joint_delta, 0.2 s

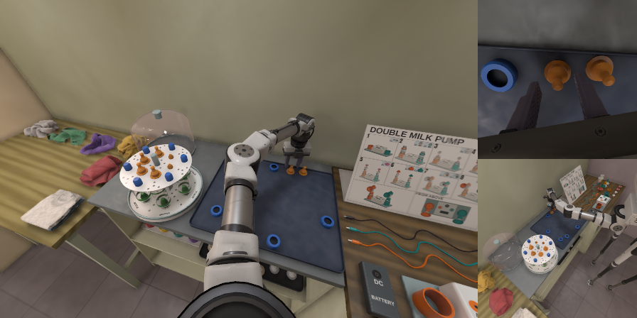R joints -2 90 96 53 -94 -85 -48, 857 -272 51, -1 0 -100, -4 -100 0, 43. Torso joints 688. Base. Camera 254 -2 627, 75 -2 -66, -3 -100 0

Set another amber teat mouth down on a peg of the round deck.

R504487520495499525509497 B500500500
